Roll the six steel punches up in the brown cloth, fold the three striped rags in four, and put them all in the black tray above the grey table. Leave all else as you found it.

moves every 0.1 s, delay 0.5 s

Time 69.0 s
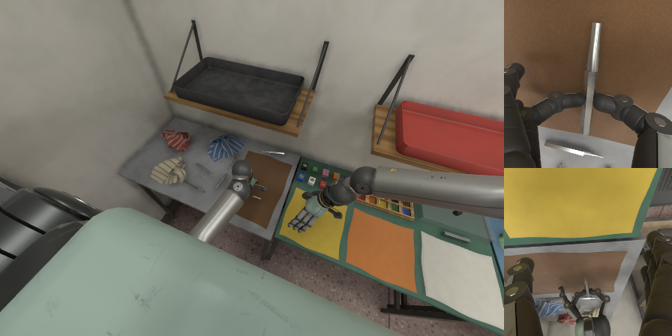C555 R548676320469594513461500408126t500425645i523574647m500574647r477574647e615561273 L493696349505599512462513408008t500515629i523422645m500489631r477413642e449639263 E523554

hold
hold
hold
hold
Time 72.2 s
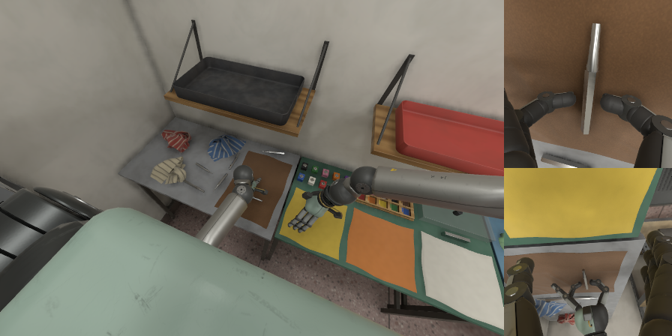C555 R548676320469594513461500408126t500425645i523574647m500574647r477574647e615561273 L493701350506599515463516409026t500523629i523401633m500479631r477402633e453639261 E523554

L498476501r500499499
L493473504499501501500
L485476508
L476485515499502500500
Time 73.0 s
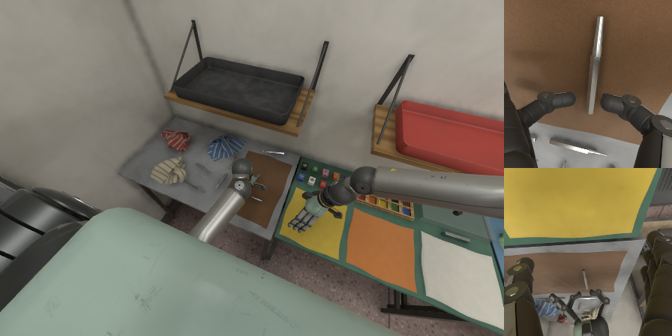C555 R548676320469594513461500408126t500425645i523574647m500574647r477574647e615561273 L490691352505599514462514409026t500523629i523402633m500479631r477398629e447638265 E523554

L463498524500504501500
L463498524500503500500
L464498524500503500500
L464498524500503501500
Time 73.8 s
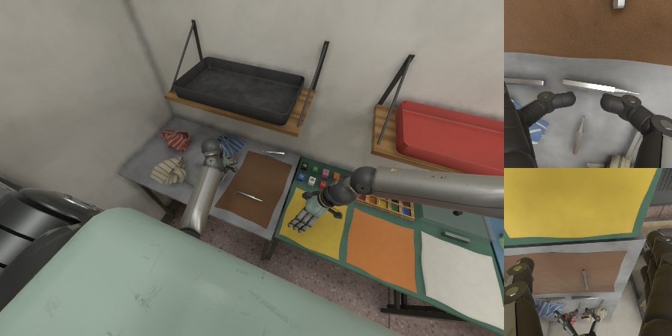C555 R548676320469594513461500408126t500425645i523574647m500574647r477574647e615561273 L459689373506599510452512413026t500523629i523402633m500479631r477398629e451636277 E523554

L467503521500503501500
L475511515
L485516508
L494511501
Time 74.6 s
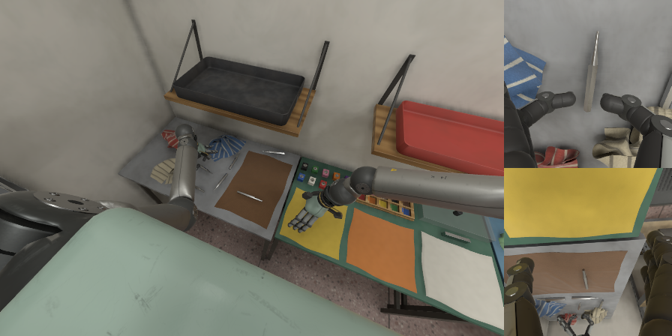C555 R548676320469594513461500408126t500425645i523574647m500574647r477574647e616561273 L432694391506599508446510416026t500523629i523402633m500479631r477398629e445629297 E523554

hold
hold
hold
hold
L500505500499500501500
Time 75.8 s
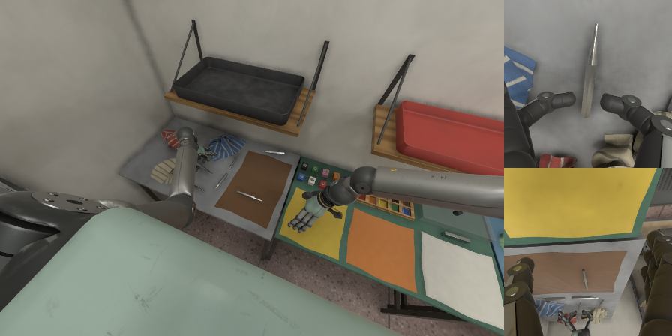C555 R548676320469594513461500408126t500425645i523574647m500574647r477574647e615561273 L430698391504600506446507416026t500523629i523402633m500479631r477398629e444627300 E523554

hold
hold
Lt500498500m500502500
Lt500495500m500506500
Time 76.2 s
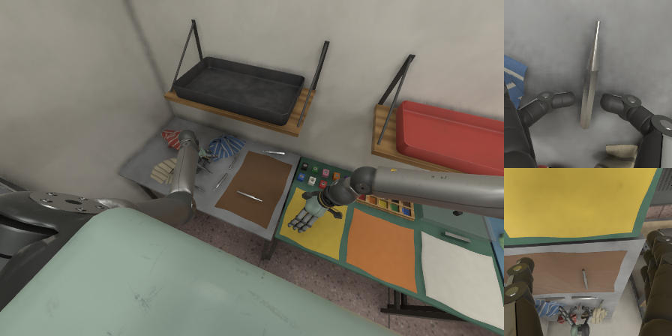C555 R548676320469594513461500408126t500425645i523574647m500574647r477574647e615561273 L431703391504600506446507416026t500522629i523402633m500479631r477398629e444627300 E523554

hold
Lt500496500m500506499
Lt500497500m500506499
Lt500497500m500506500
Lt500497500m500505500
Lt500501500m500501500
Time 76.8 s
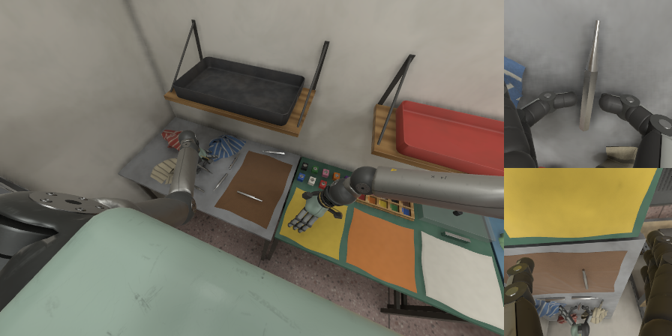C555 R548676320469594513461500408126t500425645i523574647m500574647r477574647e615561273 L431703391504600506446507416018t500519629i523402633m500483631r477398629e444627300 E523554

Lt500498499i500497497m500504498r500502502
Lt500496498i500501500m500507496r500505504
Li500504503r500506505
Li500505504r500506505
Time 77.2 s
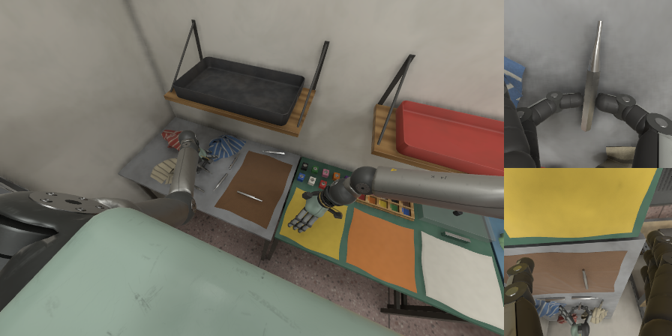C555 R548676320469594513461500408126t500425645i523574647m500574647r477574647e615561273 L431703391504600506446507416011t500517629i523402633m500489631r477398629e444627300 E523554

Lt500496498i500504503r500506505
Li500503502m500507497r500507505
Li500504502r500507505
Li500504503r500507504
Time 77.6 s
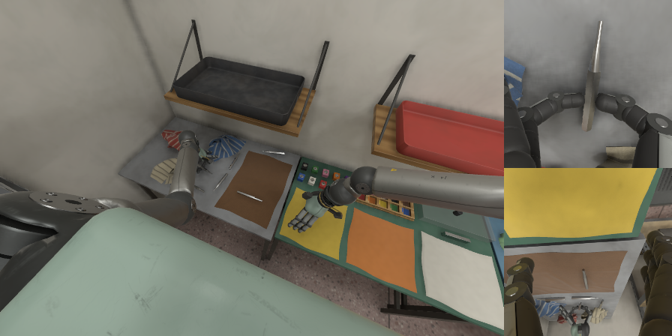C555 R548676320469594513461500408126t500425645i523574647m500574647r477574647e615561273 L431703391504600506446507416009t500516629i523406636m500490630r477401632e444627300 E523554

Lt500495498i500506504r500507504
hold
L500496499i500504502r500507504
L500493499
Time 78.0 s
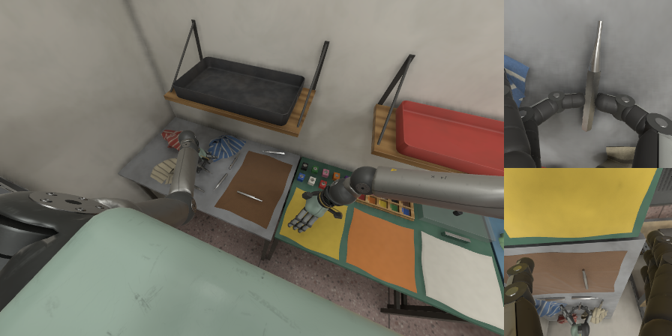C555 R548676320469594513461500408126t500425645i523574647m500574647r477574647e615561273 L431702391504600507446508416009t500516629i523408637m500490631r477408638e444627300 E523554

L500490499i500504502r500507504
L500489499i500506503r500507503
L500489499
L501489499i500506503
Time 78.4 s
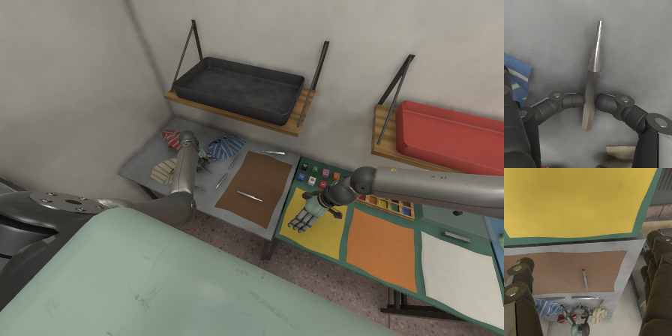C555 R548676320469594513461500408126t500425645i523574647m500574647r477574647e615561273 L431702392504600507446508416009t500516629i523411640m500490631r477413640e444627300 E523554

L501493499i500505502r500501501
hold
L500498499
hold
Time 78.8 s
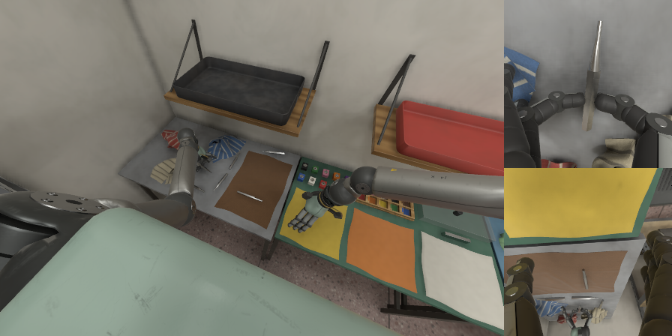C555 R548676320469594513461500408126t500425645i523574647m500574647r477574647e615561273 L431698391504600506446507416009t500516629i523417643m500490631r477421644e444627299 E523554

hold
hold
L505491496
L509484493
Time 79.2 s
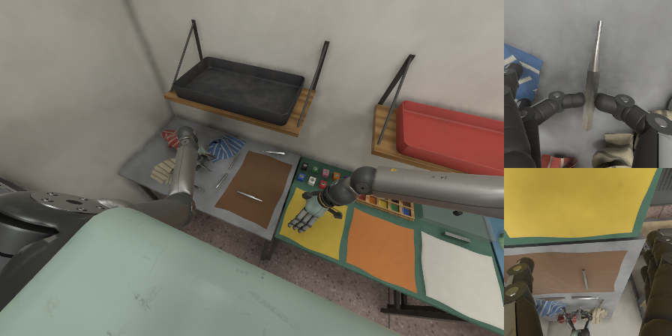C555 R548676320469594513461500408126t500425645i523574647m500574647r477574647e615561273 L431697391504600506446507416009t500516629i523422645m500490631r477422645e444627299 E523554

L512483491
L515485490
L521488487500499500500
L526492483500498500500
L530496480500497500500
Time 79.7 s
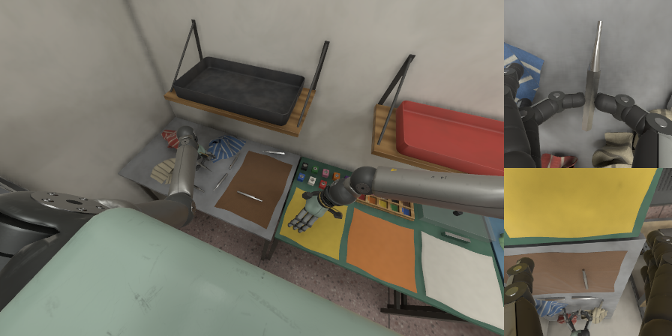C555 R548676320469594513461500408126t500425645i523574647m500574647r477574647e616561273 L432694391504600506446507416009t500516629i523422645m500490631r477422645e445629297 E523554

L531498479499497500500
L532499479499497500500
L531499480500497500500
L532499480500497500500
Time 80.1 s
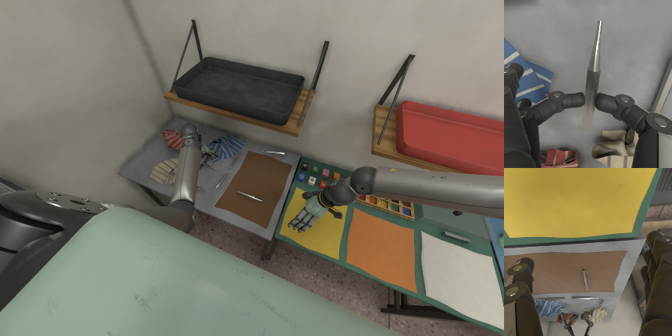C555 R548676320469594513461500408126t500425645i523574647m500574647r477574647e615561273 L440689386504600507447507416009t500516629i523422645m500490631r477422645e447632291 E523554

L532499479500497500500
L531499480500497500500
L531499480500497500500
L531499479500497500500
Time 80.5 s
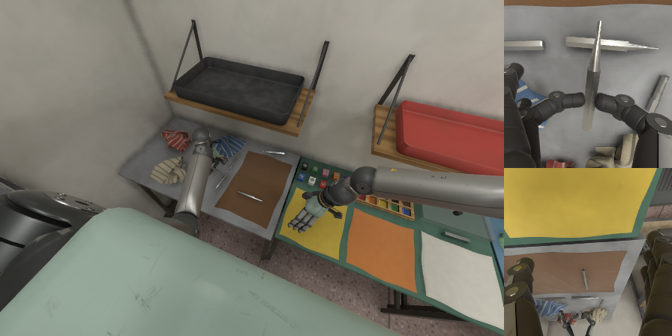C555 R548676320469594513461500408126t500425645i523574647m500574647r477574647e615561273 L454688377503600506451507413009t500516629i523422645m500490631r477422645e449635283 E523554

L531499479500497499500
L531499480500497499500
L531499481500497500500
L531501480500497500500
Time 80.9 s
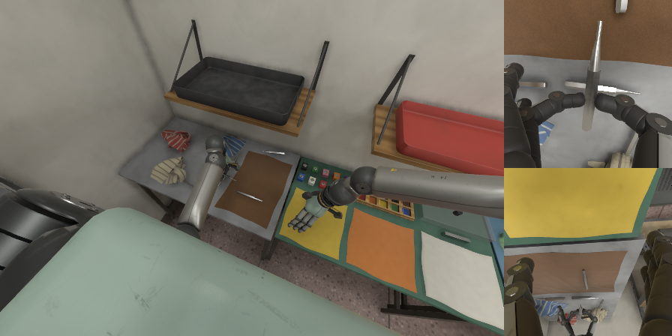C555 R548676320469594513461500408126t500425645i523574647m500574647r477574647e615561273 L468688369503600507455507411009t500516629i523422645m500490631r477422645e449636277 E523554

L529504481500498500500
L521509487
L512513492
L507514495
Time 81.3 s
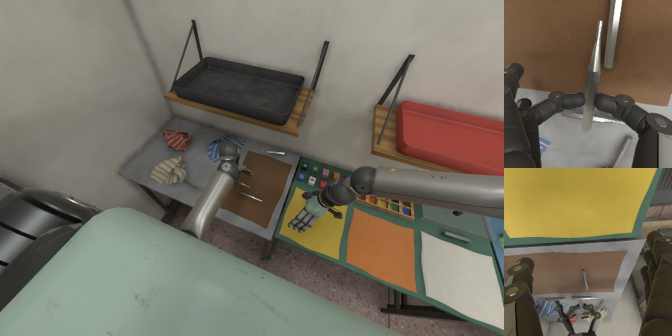C555 R548676320469594513461500408126t500425645i523574647m500574647r477574647e615561273 L482688360503600507459507409009t500516629i523422645m500490631r477422645e449637273 E523554

L504513497
L501511499500499499500
L500509499
L500505499500500500500
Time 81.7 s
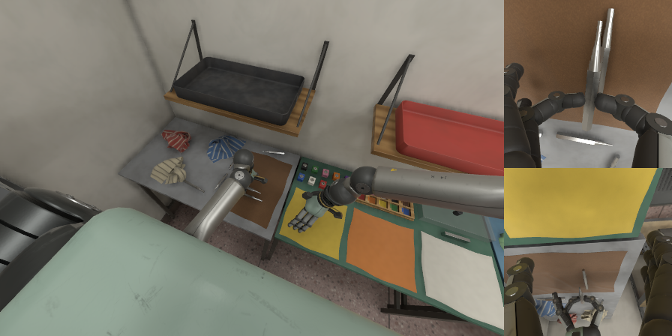C555 R548676320469594513461500408126t500425645i523574647m500574647r477574647e615561273 L493692354502600507461507408009t500516629i523422645m500490631r477422645e450638271 E523554

hold
hold
hold
hold
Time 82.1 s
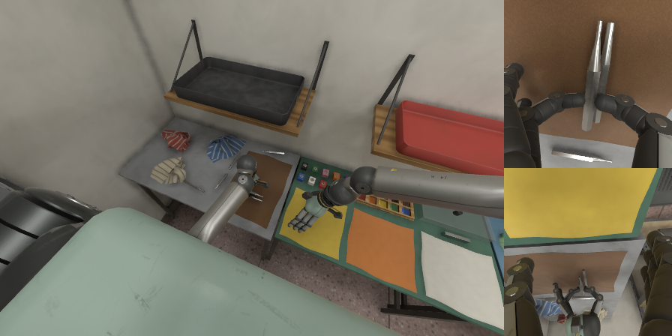C555 R548676320469594513461500408126t500425645i523574647m500574647r477574647e615561273 L494697353503600507462507408009t500516629i523422645m500490631r477422645e453638269 E523554

Lt500496498i500501500m500506497
Lt500499499i500501500m500502499
Lt500501500i500499500m500499500
Li500499500
Lt500501500m500499500
Lt500504500i500489494m500494500r500488494
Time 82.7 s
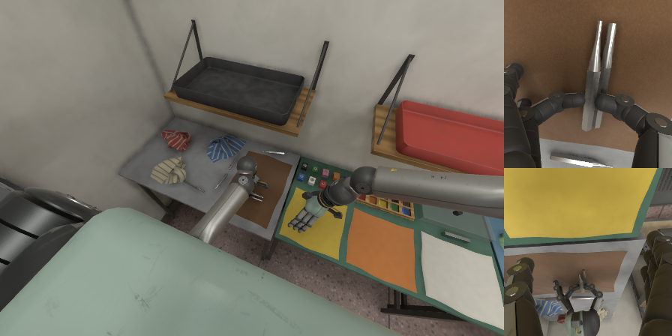C555 R548676320469594513461500408126t500425645i523574647m500574647r477574647e615561273 L494698353503600507462507408009t500516629i523422645m500490631r477422645e453638270 E523554

Lt500507500i500484491m500491500r500486492
Lt500507500i500484490m500491499r500483489
Lt500504500i500486490r500485489
Lt500501500i500490493m500497500
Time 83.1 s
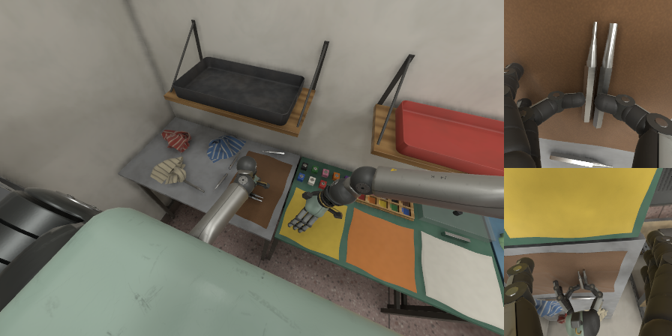C555 R548676320469594513461500408126t500425645i523574647m500574647r477574647e615561273 L494698353503600507462507408010t500517629i523421645m500489631r477422645e453638270 E523554

Li500493495r500493494
hold
Li500499499r500498498
hold
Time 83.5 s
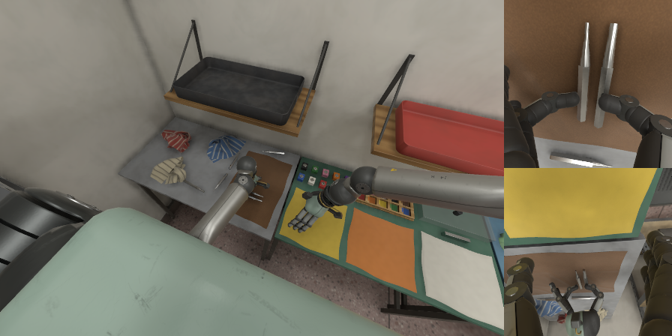C555 R548676320469594513461500408126t500425645i523574647m500574647r477574647e615561273 L494698353503600507462507408024t500522629i523406636m500481631r477407637e453638270 E523554

Li500499499
hold
Li500497497
L499497499
